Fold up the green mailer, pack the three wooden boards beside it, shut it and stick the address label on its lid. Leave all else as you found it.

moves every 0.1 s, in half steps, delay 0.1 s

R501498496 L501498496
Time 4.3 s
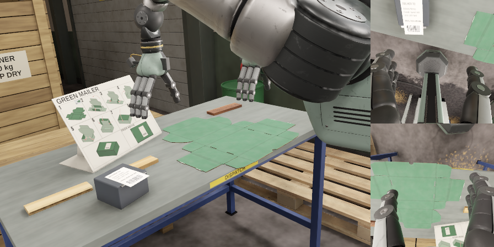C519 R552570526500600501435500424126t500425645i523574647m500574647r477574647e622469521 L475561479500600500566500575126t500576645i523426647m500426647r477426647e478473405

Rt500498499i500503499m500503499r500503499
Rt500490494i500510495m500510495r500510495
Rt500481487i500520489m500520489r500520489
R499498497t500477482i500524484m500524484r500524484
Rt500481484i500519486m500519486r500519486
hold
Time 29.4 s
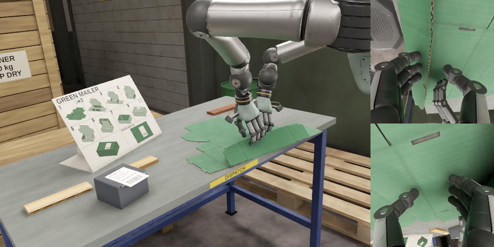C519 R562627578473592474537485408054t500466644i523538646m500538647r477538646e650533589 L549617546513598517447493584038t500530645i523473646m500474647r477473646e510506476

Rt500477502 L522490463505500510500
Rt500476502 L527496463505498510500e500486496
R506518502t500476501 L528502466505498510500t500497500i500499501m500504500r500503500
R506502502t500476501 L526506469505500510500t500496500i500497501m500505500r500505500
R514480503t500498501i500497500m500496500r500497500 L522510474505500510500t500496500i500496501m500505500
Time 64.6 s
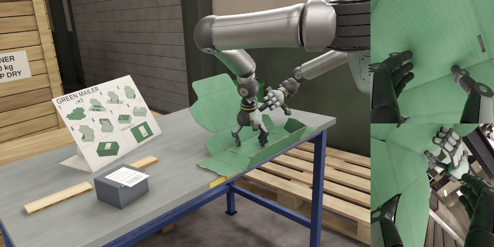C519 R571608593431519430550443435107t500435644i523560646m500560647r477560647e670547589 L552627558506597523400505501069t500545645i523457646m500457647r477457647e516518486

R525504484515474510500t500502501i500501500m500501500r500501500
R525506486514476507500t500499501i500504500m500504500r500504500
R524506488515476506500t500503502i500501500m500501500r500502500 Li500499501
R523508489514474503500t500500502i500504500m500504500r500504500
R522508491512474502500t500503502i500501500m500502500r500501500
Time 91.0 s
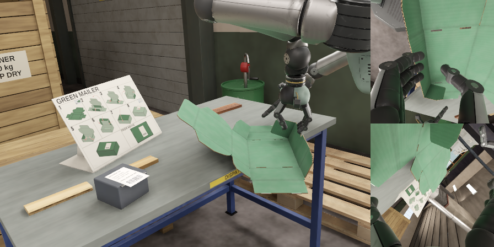C519 R585605599424519438533429438126t500398625i523603628m500602629r477601630e688544589 L585601519494599512403492522030t500525645i523477646m500477647r477477646e525498495

L549510516500480513500e595478572
L524506505500488506500e551484534
hold
hold
L499498497
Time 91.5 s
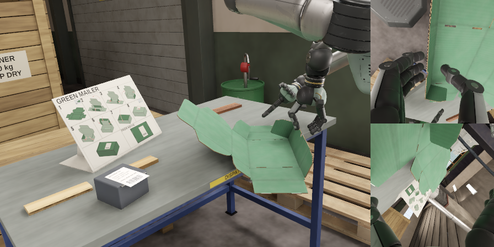C519 R584605599424520438533429438126t500398625i523603628m500602629r477601630e688544589 L591603521487599510402486512030t500525645i523477646m500477647r477477646e539495504

L503500499t500499500i500501500m500502500r500501500
L504508500501500503500t500498500e508500507
L504520501t500492498i500504499m500504499r500503499e523500513
L502532505502500505500t500498500i500502500m500503500r500502500
L502540505502500507500t500497500m500502500
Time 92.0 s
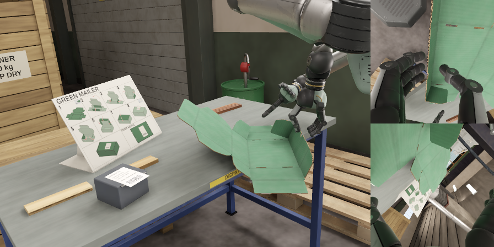C519 R585605599424519438533429438126t500398625i523603628m500602629r477601630e688544589 L592607522485598511402484512023t500521644i523480646m500480646r477479646e543496507

L499544504t500490497i500505499m500506499r500506499
L496544505501500503500t500500501i500501500m500501500r500501500
L495536502t500496499i500503500m500503500r500502500
L496526500t500504502i500499501m500498501r500499501
L497512497r500499501
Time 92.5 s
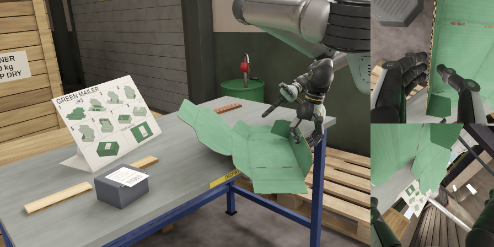C519 R585605599424520438533429438126t500398625i523603628m500602629r477601630e688544589 L591618524482598511403481512016t500517644i523482646m500483646r477482646e546504510

Lm500498500
hold
L501498498t500498500i500502500m500502500r500502500
Lt500495500i500505500m500505500r500505500
Lt500495500i500505500r500505500
Lt500495500i500505500m500505500r500505500
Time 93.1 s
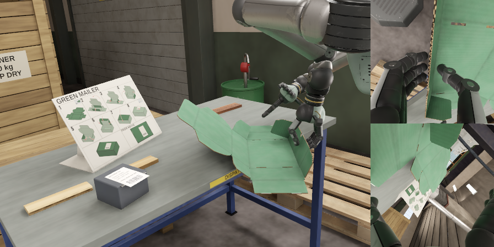C519 R585605599424520438533429438126t500398625i523603628m500602629r477601630e688544589 L591618524482598511403481512013t500516645i523485647m500485647r477485647e545505510

Lt500495500i500505500m500505500r500506500
Lt500495500i500505500m500505500r500506500
Lt500495500i500505500m500505500r500506500
Lt500495500i500505500m500505500r500506500
Lt500495500i500505500m500505500r500503500
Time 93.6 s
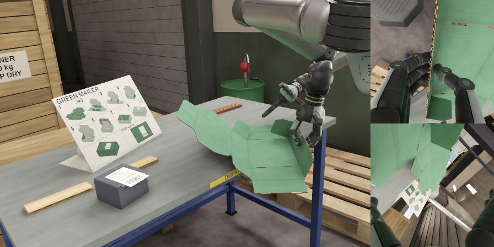C519 R585605599424520438533429438126t500398625i523603628m500602629r477601630e688544589 L591618524482598511403481512001t500510646i523492647m500492647r477492648e545505510

Lt500490495i500505498m500505498r500506497
Lt500480488i500510495m500510495r500512494
Lt500472481i500514492m500515492r500516491
hold
Lt500473483i500515493m500515492r500517492
L497500497500504500500
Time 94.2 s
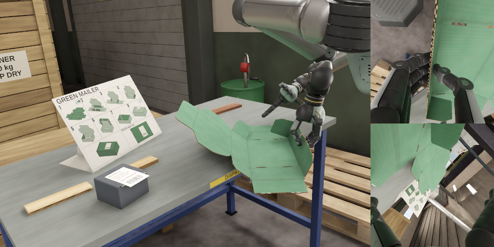C519 R585605599424520438533429438126t500398625i523603628m500602629r477601630e688544589 L591618524482598511403481512000t500508644i523494646m500493646r477493646e545505510

L495500496500508500500
L489498496502512501500
L484498496502518501500
L482498496500522500500
L482498496501524498500
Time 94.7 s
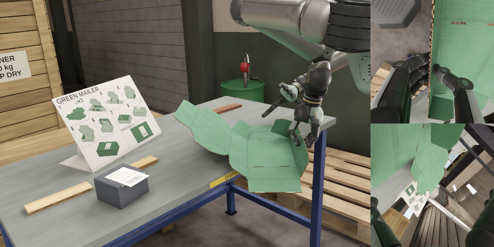C519 R585605599424520438533429438126t500398625i523603628m500602629r477601630e688544589 L589618524483598513405481523000t500508644i523493646m500493646r477493647e542504508

L482498497501522498500
L479498499500522500500e477488483
L479500499500524500500e478488483
L479500499502524501500
L478498500502524501500
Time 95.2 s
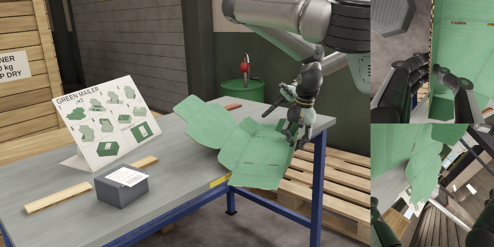C519 R585605599424519438533429438126t500398625i523603628m500602629r477601630e688544589 L583618524487598516412481544000t500508644i523493646m500493646r477493647e536501504

L477498500500524500500
L476498502501524498500
L478498502501522498500
L477500504500522500500
L477500504502524501500
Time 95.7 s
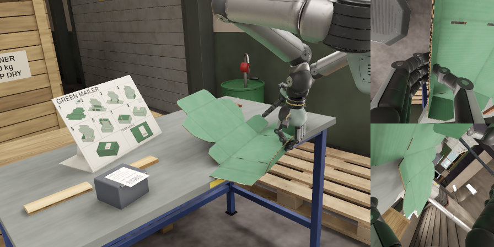C519 R585605599424520438533429438126t500398625i523603628m500602629r477601630e688544589 L577618525491598519424481562000t500508644i523493646m500493646r477493647e528499497

L477498504503522499500
L479498505501520498500
L482498504500516500500
L489498502500510500500
hold
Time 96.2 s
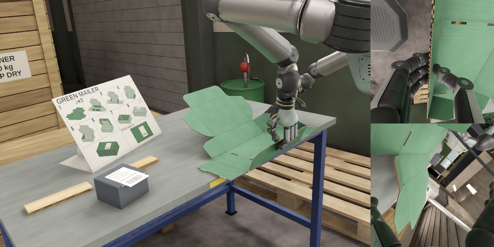C519 R585605599424520438533429438126t500398625i523603628m500602629r477601630e688544589 L571618527494598520436481575000t500508644i523493646m500493646r477493647e523498492

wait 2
Lt500486493i500508496m500508496r500509496
Lt500499500i500501500m500501500r500501500
Lt500501500i500499500m500499500r500499500
hold
Lt500500499i500499499m500499499r500499499
Lt500500499
Lt500504500i500495500m500495500r500495500
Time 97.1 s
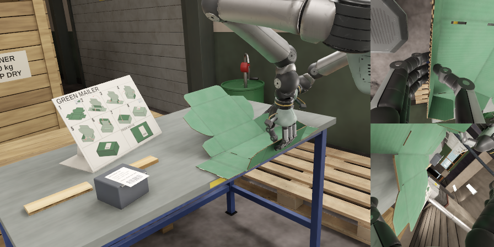C519 R585605599424520438533429438126t500398625i523603628m500602629r477601630e688544589 L571618527495598520437481575001t500510644i523491646m500491646r477491647e523498492

Lt500510500i500491500m500492500r500491500
Lt500512500i500490500m500490500r500490500
Lt500508500
hold
hold
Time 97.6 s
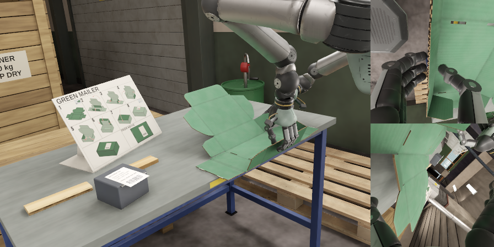C519 R585605599424520438533429438126t500398625i523603628m500602629r477601630e688544589 L571618527495598520437481575022t500521644i523481646m500481646r477481647e523498492

L499490497t500504500i500496500m500496500r500496500
L499476497t500507500i500493500m500493500r500493500
L500458500501496498500t500510500i500490500m500491500r500491500e499464487
L497444503501490496500t500511500i500489500m500489500r500489500e497456480
L491444512501476492500t500512500i500489500m500489500r500489500e489464472
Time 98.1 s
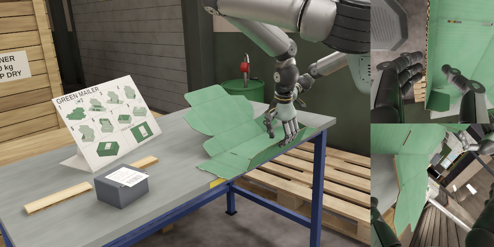C519 R585605599424519438533429438126t500398625i523603628m500602629r477601630e688544589 L571610528495598521434482573041t500530645i523471646m500471646r477471647e522491489

L487458523501458485500t500512500i500489500m500488500r500488500e480484469
L482474530501446481500t500511500i500489500m500489500r500489500e478500473
L481482533501440479500t500508500i500493500e476510474
L480484535502438477500i500496500e478514475
L480486535502438477500
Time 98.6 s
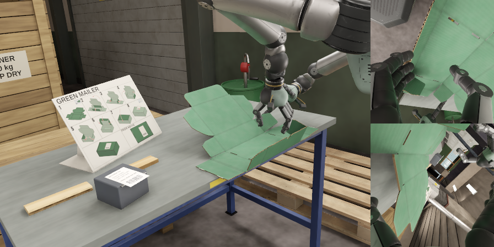C519 R585605599424520438533429438126t500398625i523603628m500602629r477601630e688544589 L566602536503598521405496531068t500543645i523458646m500458646r477458647e517491481

L473492539503446480500
L464502546502458484500
R495498496 L458520550500474489500
R489498494498498499500 L454538553500488494500e501534515
R479498488497496497500 L460556543e505538521
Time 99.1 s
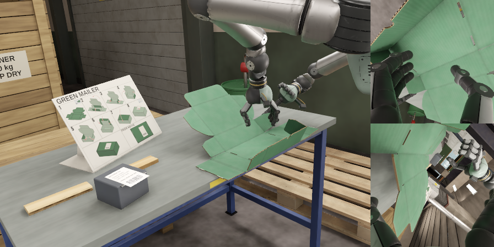C519 R584605598424519437533428438126t500398625i523603628m500602629r477601630e687544589 L557606550508597523400509498069t500544645i523457646m500457646r477457647e514498480

R468496484495496496500 L470570529501500498500e506550524
R459494478495496496500 L480574518e507552522
R456494475495496496500 L488568508
R458494469 L497554503
R464492465502500501500 L500540500
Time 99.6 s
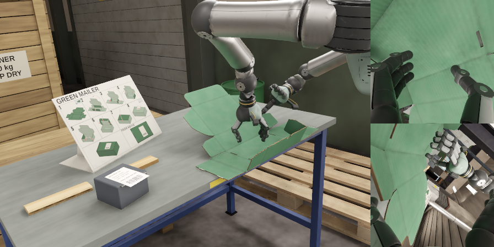C519 R573604593427519434532425443126t500398625i523603628m500602629r477601630e679545589 L552624556510597523401510498069t500544645i523457646m500457646r477457647e515510485

R470492461505500504500 L501530498
R474492460507500505500 L501522496
R479492464506500507500 L502520494e500524500
R484494475504500506500 Lt500500501e498524499
R488496481503498503500 L500518494
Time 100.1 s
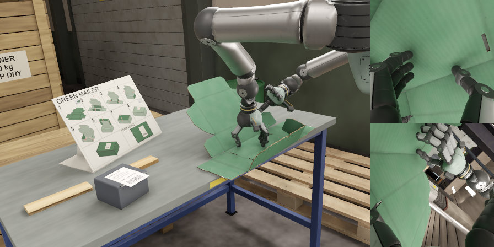C519 R567603585426520436534429438126t500397624i523603628m500602629r477601630e680547589 L552627556506597524400507498071t500546644i523457646m500457646r477457647e516514486

R490496486 Lt500499502
Rt500501501
R493496491499496504500 Lt500498502
hold
hold
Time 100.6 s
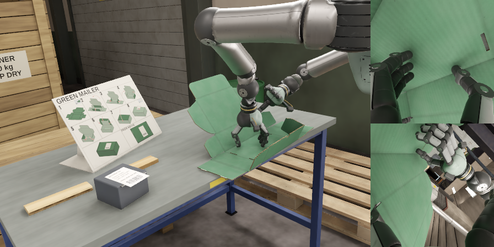C519 R567603585426521437534430437126t500397624i523603628m500602629r477601630e680546589 L551627556506597524400506497070t500545645i523457646m500457646r477457647e516514486

R499500491500492504500t500502501
R505500491504488508500
R510502491506484513500
R515504493510480514500
R519504494511478515500t500500501
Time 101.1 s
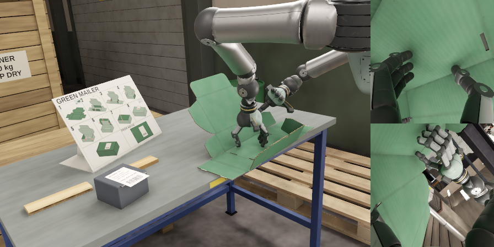C519 R570604584430520431544436437126t500398625i523603628m500602629r477601630e678545590 L551627556506597524400506498070t500545645i523457646m500457646r477457647e516513486

R519502494511478515500
R521502495511478515500 Lt500498501
R520504497511478515500
R520506497511476511500
R519506494512476509500
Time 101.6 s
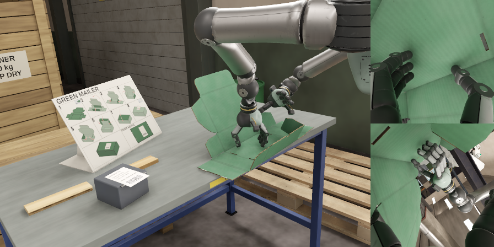C519 R576606583442520421563449441126t500397624i523603628m500602629r477601630e671541591 L551627556506597524400506498070t500545645i523457646m500457646r477457647e516513486

R519508494512476509500
R519508494512476507500
R519508494511476504500t500502502
R517510494511476504500
R515512493516476504500
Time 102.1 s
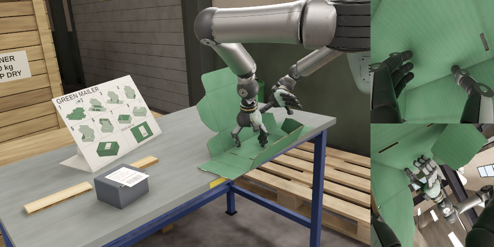C519 R582609582460528413578461452126t500397624i523603628m500602629r477601630e662537591 L551627556506597524400506498070t500545645i523457646m500457646r477457647e516513486

R515514493518478503500t500503502
R514514490518482503500
R513516488520484503500 Lt500498502
R512516485522488504500
R510518485523494502500
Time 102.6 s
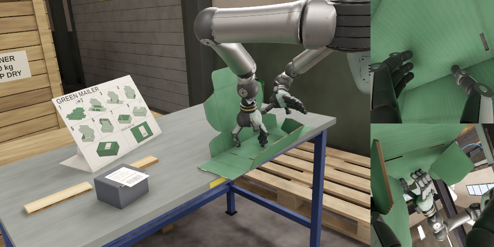C519 R586613580470542414585471456126t500398625i523603628m500602629r477601630e658529592 L551627556505597524400506498070t500545645i523457646m500457646r477457647e516513486

R507518486523498502500 Lt500498501
R504518489524500505500
R503518493523502507500
R504518495522500508500e516484504
R504520495524500509500t500501501e522492504
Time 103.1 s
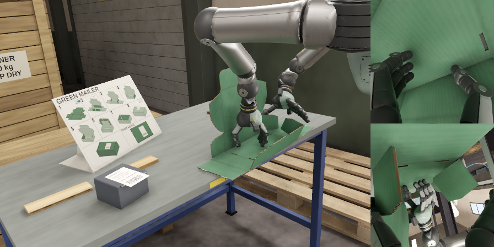C519 R587619579466557426586487450126t500398625i523603628m500602629r477601630e663521594 L551627556505597524400506498069t500544646i523457646m500457646r477457647e516513486

R503518497522500510500e525498503 Lt500499500
R503514497518500509500e518500504
R503510497513500505500e510496502
R501506496e502502501
hold
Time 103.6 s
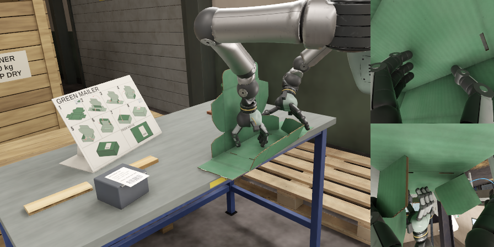C519 R587622579461565435586500449126t500398625i523603628m500602629r477601630e668520594 L551627556506597524400506498070t500545645i523457646m500457646r477457647e516513486

Rt500500501
hold
R501502498502500501500
R501506498506500502500t500502502
R499510497509502505500
R498516495515502512500e523516502
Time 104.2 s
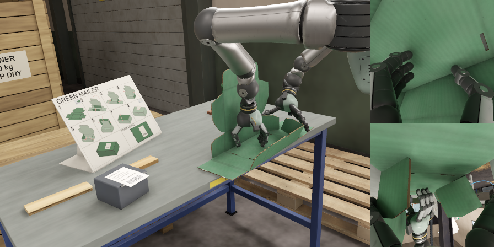C519 R587623579459566438585504448126t500397624i523603628m500602629r477601630e670520595 L551627556506597524400506498070t500545645i523457646m500457646r477457647e516513486

R498520495518504515500t500503502e536526501
R496520492518506515500e539530499
R495518490515510512500
R492512486507516509500
R487506482498518506500i500499501
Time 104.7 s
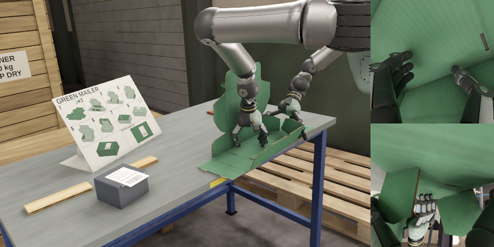C519 R585627578444568452577522441126t500398625i523604627m500602629r477601630e680526594 L551627556506597524400506498070t500545645i523457646m500457646r477457647e516513486

R489498483489514502500
R493492485480508501500i500498502 Li500500501
R490486492474504501500t500501501i500497502
R489482494472504500500i500499501r500501499 Lt500498502
R489480494472504500500
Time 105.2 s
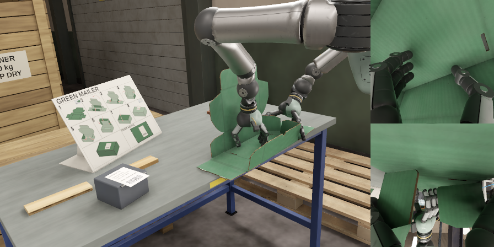C519 R583625576441558444574511433126t500398625i523601629m500602629r477602629e682531593 L551627556506597524400507498070t500545645i523457647m500457646r477457647e516513486

R491482496474504501500i500501499
R492484499478504502500
R492488499483502500500r500502499
hold
Lt500499500i500500499
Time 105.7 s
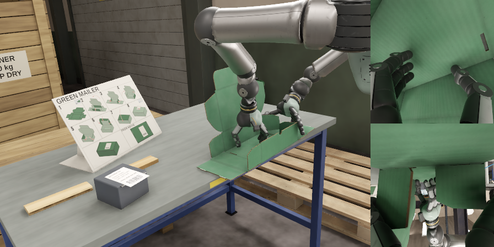C519 R582621576439547436572500431126t500398625i523602629m500602629r477605627e681535593 L551627556506597524400506497069t500544646i523457647m500457646r477457647e516513486

hold
Rt500499500i500496503m500496503r500497502
Ri500492505m500492505
Ri500489507m500489507
Rt500505504i500500501m500500501r500498502
Rt500506505i500503499m500503498
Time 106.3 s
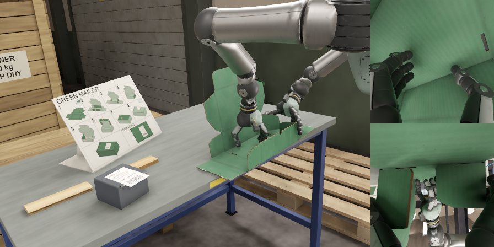C519 R582621576439547436572500431126t500397625i523596634m500598632r477603628e682535593 L551627556506597524400506497070t500545645i523457646m500457646r477457647e516513486

Rt500507505i500502498m500501499r500497502
Rt500505504i500499500m500498501r500496503
Rt500503503
hold
hold
R498500489500502500500
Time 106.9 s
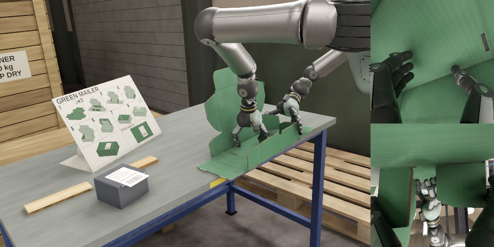C519 R582621576439547436572500431126t500399627i523596633m500597632r477601629e682535593 L551627556506597524400506497070t500545645i523457646m500457646r477457647e516513486

R496500482500504500500 Lt500499502
hold
Rr500499501
hold
Rt500503502m500498501 Lt500498501
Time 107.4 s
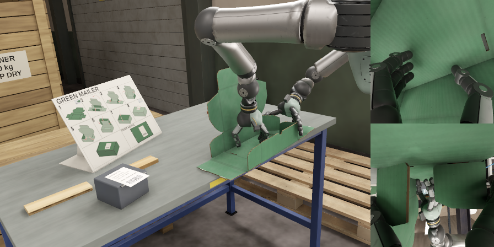C519 R582621575437547438570500428126t500399626i523596633m500596632r477601629e684535592 L551627556505597524400506497070t500545645i523457646m500457646r477457647e516513486

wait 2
R496500492m500499501r500499500
hold
Rr500501500
Rm500497502r500503498 Lt500499500
Rm500498502
hold
Rr500499501
hold
R496498492m500497502r500499500
R498494495
